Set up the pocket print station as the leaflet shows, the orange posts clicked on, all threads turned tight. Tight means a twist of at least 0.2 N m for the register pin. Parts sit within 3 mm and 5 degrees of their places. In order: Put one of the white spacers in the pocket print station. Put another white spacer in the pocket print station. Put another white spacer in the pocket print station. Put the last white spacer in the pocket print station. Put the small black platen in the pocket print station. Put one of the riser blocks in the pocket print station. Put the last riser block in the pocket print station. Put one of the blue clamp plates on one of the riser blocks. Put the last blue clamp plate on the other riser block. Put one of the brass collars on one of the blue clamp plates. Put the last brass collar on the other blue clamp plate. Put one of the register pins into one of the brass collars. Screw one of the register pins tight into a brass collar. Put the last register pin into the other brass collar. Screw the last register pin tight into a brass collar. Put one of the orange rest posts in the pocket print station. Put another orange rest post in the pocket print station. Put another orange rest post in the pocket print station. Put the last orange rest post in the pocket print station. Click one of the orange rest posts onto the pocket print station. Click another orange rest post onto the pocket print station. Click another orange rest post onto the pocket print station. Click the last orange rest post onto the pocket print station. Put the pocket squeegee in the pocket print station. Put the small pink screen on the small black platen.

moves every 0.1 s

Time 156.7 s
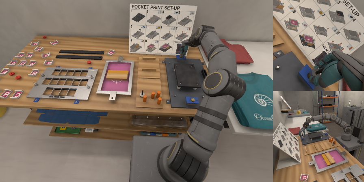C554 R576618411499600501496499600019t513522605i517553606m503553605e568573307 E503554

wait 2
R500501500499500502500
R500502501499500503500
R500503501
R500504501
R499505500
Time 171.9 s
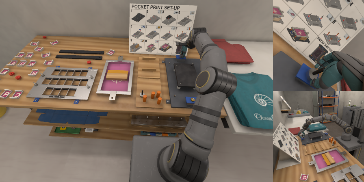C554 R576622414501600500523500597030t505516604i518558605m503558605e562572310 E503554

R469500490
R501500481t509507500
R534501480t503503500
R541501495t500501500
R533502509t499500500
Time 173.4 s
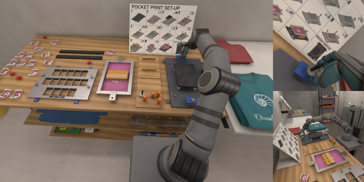C554 R579622413500600500523500597026t511520605i518558605m503558605e564571309 E503554

R459501504
R468500490t505503500
R501500481t510507500
R535501480t503503499
R542501495t501501500
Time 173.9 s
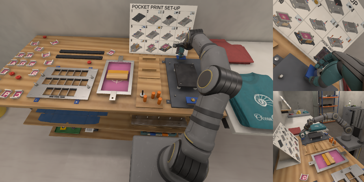C555 R575621407500600501523499597028t514521604i518560605m504563606e561566303 E503554

R538502508t499500500
R521502513
hold
hold
hold
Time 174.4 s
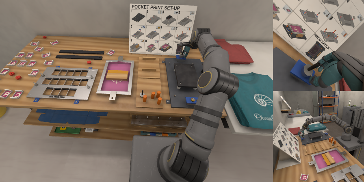C554 R582622413500600500523500597025t513521605i518558605m503558605e565573310 E503554

hold
hold
R488500497
R475500497500499500500
R466500503
R466500509
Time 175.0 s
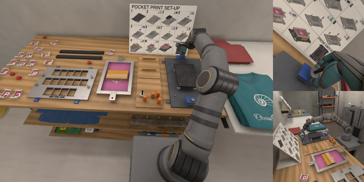C554 R576622413500600500522500598028t510518605i518558605m503558605e563571309 E503554

R471501503
R484501490t503504499
R512501480t501502500
R536501481
R542501496
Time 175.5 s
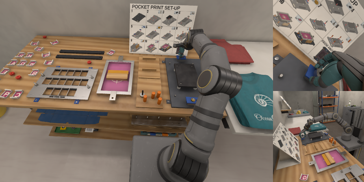C555 R575621407500600501522499598028t513521605i518560605m504563606e561566303 E503554

R534502509
R500502518
R467502519
R459501505
R468501490
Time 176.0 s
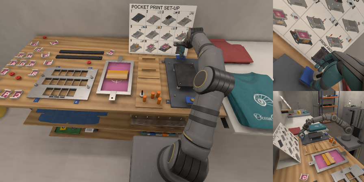C554 R572622414500600500521500598029t508516605i518558605m503558605e561572310 E503554

R500500481t510507499
R534501480t503503499e518490483
R542501495
R533502509t499499500
R499501518
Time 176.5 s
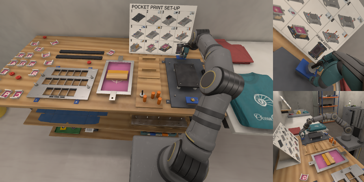C554 R581622411500600500522500598025t513521604i518559605m503558605e564570307 E503554

R467501519
R459501504
R469501490t504503500
R501501481t508508500
R535501481t503503500
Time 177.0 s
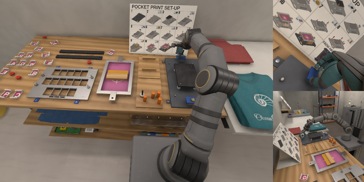C554 R572622411500600501521499598026t513520604i518558605m504560605e561568308 E503554

R541501495t501501500
R533502509
R498501518
R467501519
R459501504
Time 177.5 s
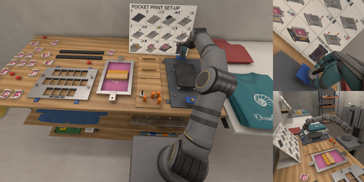C554 R576622414501600500522500598030t506515604i518558605m503558605e563572310 E503554

R468501490
R501501481t508508500
R534501481t502503500
R542501495
R535501508
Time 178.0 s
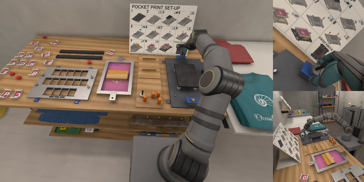C554 R579622410500600500522500598026t513521604i518561606m503559605e563568306 E503554

R509501510
R485501506500498500500
R480501500500485500500
R486502498500470500500
R494502499500457500500
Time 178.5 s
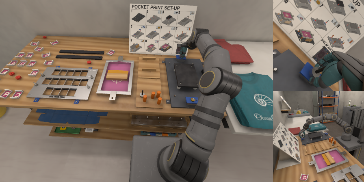C554 R576622412500600500505500600025t512520605i518558605m503558605e565571308 E503554

R499501500500454500500t501501500
R501501500500464501500
hold
hold
hold
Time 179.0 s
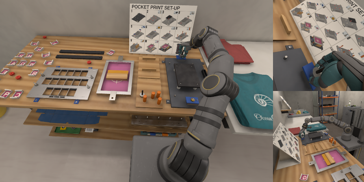C554 R576622412500600500468500595025t513520605i518558605m503558605e571580311 E503554

hold
hold
Rt500504500i500498500m500498500
Rt500506500i500496500m500495500
Rt500501500i500496500
Ri500495500m500495500
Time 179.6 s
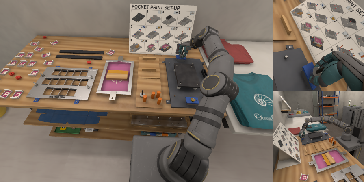C554 R576622412500600500468500595021t513521605i518556606m503554605e571580311 E503554

R500501500i500501500m500495500
Rt500509498i500497499m500499499
Rt501519495i500490497m501497498
Rt502523493i499487496m501496497
Rt502521494m501494498
Rt502520493i499487496m500494498
Rt502521493
hold
Rt502522492i499486495
hold
Rt503523492i499485495m500493497
R500501500501501500500t503526490i500483494m501492497
R500501500501506500500t504527489
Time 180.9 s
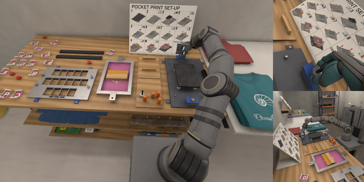C554 R576622412500600500468500595017t513523605i518555605m503553605e571580311 E503554

R500501500500512500500
R499500500500518500500
R499500500500521500500
R499500500500522500500e491484493
R500501500500522500500
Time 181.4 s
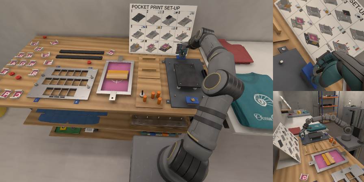C554 R576622411500600500491500600017t509524604i519554605m504554605e569575309 E503554

R500500501500522500500
R500500500500522500500t510527489m500490496
R500500501500522500500
R500500500500522500500
R500500500500522500500t513527489
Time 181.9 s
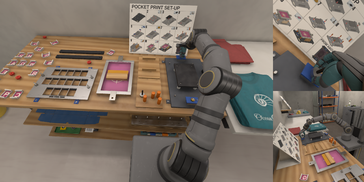C554 R576622412500600500519500598017t508524604i519553605m504554605e564570308 E503554

R500500500501522499500
R500500500500518499500
R500500500500514500500t514528489
R500500500500511500500
R500500500500509500500t515528488m499489495
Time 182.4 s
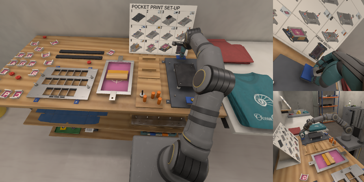C554 R576622412500600500539500592017t508524604i519553605m504554605e559569309 E503554

R500500500500508500500
R500500500500508500500
R500500500500508500500t516528488i497484494m501490496
R499500500500508500500
R500501500500498500500
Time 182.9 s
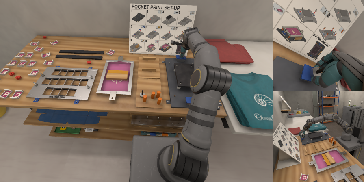C554 R576622411500600500546500589017t509524604i518554605m503554605e557569309 E503554

hold
Rt516528487i499483493
hold
hold
Rt510518495i498489497m500495498
Rt501503500i499498500m500499500
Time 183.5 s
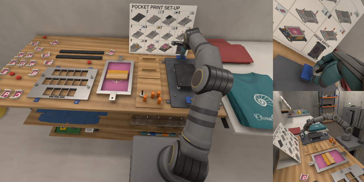C554 R576622411500600500543500591018t511523604i519554605m503553605e557569309 E503554

Rt500499500i499501500m500501500
Rt500499500i500501500m500502500
Rt501499500i500502500m500502500
Rt501498500i500502500m500502500
Rt502493500i500508500m500507500
Rt503491500m500508500
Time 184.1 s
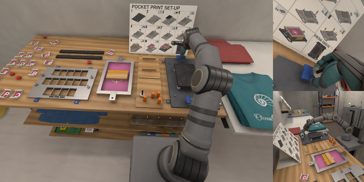C554 R576622412500600500543500590027t510519605i518559606m503558605e557569309 E503554

Rt502495500
hold
Rt501501500i499500500
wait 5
R500495500
R500480500
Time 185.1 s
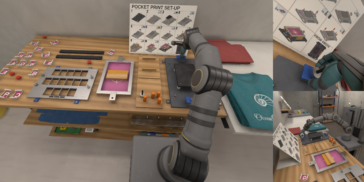C554 R576622412500600500543500590037t513514605i517564606m503564606e557569309 E503554

R499462498
R495443495
R487439486
R470452469
R455472452
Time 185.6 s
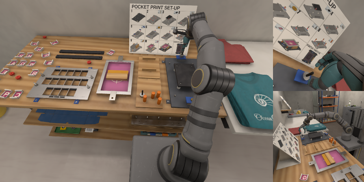C554 R573604408500600500543500590037t513515605i517564606m503564606e555565305 E503554

R445489440
R441497435500499500500
R440501434
R439502434
R439503433499499500500
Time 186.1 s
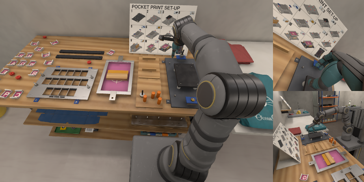C554 R551601385500600501542499591037t513515605i517564606m503564606e545549281 E503554

R439502434
R439502433499498500500
R439502434
R439502434
R439504435499499501500
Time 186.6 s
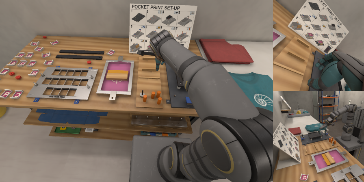C554 R528601360500600501541499591037t513515605i517564606m503564606e539546259 E503554

R440509436e491506455
R447520443
R463538460
R478551477
R491554490
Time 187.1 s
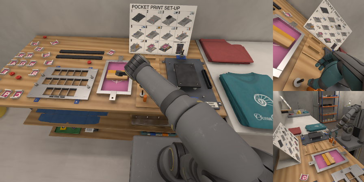C554 R510610341500600501540499592037t513515605i517564606m503564606e537548247 E503554

R496545496499499500500
R499530498
hold
hold
hold
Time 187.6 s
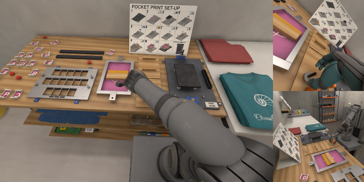C554 R509621340500600500540500592037t513515605i517564606m503564606e536547250 E503554

hold
hold
R501513501
R502524502
R502532502
R502531501
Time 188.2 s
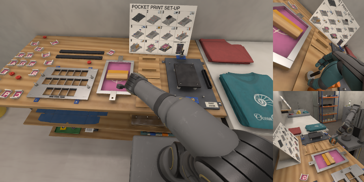C554 R509626340500600500540500592037t513515605i517564606m503564606e536547252 E503554

R501523500
hold
hold
hold
hold
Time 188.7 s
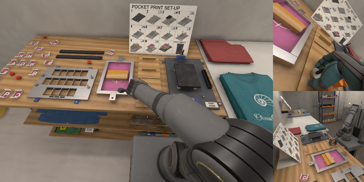C554 R509632340500600500539500592037t513515605i517564606m503564606e535546255 E503554

hold
Rt500506500i500494500m500494500
hold
Ri500493500m500494500
Rt500505500i500493500m500494500
Rt500505500i500493500m500494500
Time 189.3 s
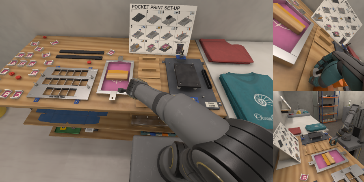C554 R509631340500600500539500592023t513521605i517556606m503556606e535546255 E503554

Rt500505500i500492500m500494500
Rt500500499i500493499m500499499
Rt500506498i500494498m500498499
Rt501512497i500492497m501497498
Rt501513497i500494498
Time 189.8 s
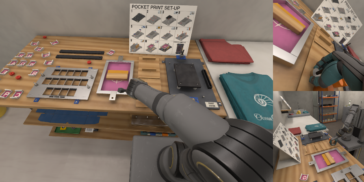C554 R509631340500600500540500592019t513522604i518553606m503554605e535546255 E503554

Ri500493498m500496499
hold
hold
R500487501
R501471500500499500500
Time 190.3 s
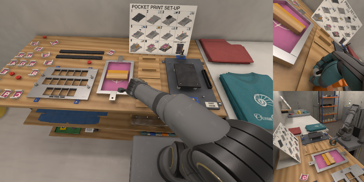C554 R509630340500600500540500592019t513522604i518553606m503554606e535546255 E503554

R507452499500495500500
R516443497500489500500
R532452494500478500500t501512497i499492497m501495498
R546470494500468500500t501513497i499491497
R552486506500461500500t501515496
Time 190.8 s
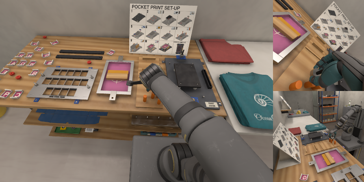C554 R519613338500600500518500598018t513522604i518552606m504554606e539549241 E503554

R553495518501458500500m500495498
R556499516501457499500
R559501504502457498500
R558502485502457498500
R554503471502457499500e553521482
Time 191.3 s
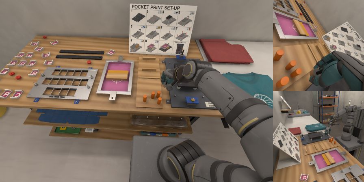C554 R539612340500600501463499593018t513522604i518552606m503554606e555550240 E503554

R549504467502456500500
R547503470501456500500
R550503477501456500500
R554503483500457500500
R557504486500459500500
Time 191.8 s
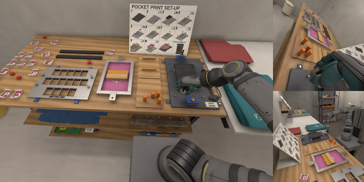C554 R557612330498600503419496558018t513522604i518552606m503554605e574558238 E503554

R557506488500464499500
R545515491500473499500
R529522494500483499500
R515521497
hold
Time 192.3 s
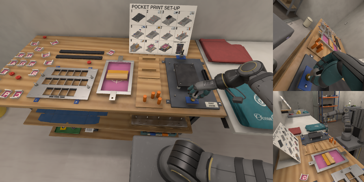C554 R571618327497600503405496531018t513522604i518552606m503554605e584563244 E503554

Rt502513497
Rt502510497i499494498m501496498
hold
hold
R500501500500500499500
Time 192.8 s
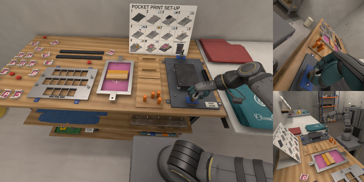C554 R571618327497600503405497531019t514522604i518553606m504554605e584563245 E503554

R500502499501500498500
R501503499
R501504500
R500505500
R500507500
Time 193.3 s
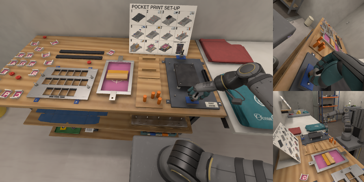C554 R571619327499600504405498531019t514522604i518553606m504554605e584563244 E503554

R500507500
R500508500
R500507500t500510498
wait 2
R500501500t500513497i500491498m500495499
Ri500491497
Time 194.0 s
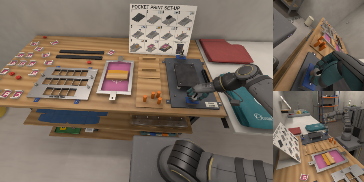C554 R571621327499600504405498531018t514523604i518553606m504554605e584564244 E503554

hold
Rm500495498
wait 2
R501499500t500514496
R501497500
hold
Rm500494498
hold
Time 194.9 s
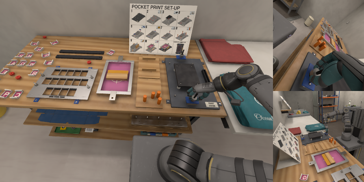C554 R571621327499600503405498531018t514523604i518553605m503554605e584563244 E503554

hold
R500500501t500512497i499492498m501495498
R499501502501500499500t499510497i499494498
hold
R499503501
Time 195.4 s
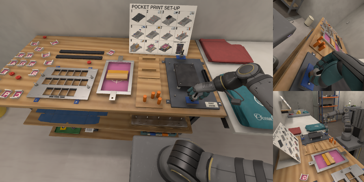C554 R571620327500600504405498531018t513522604i518552605m504554605e584563244 E503554

R500504501t500510498
R500505501
hold
Rt501512497
R500501500t501515496i499493498
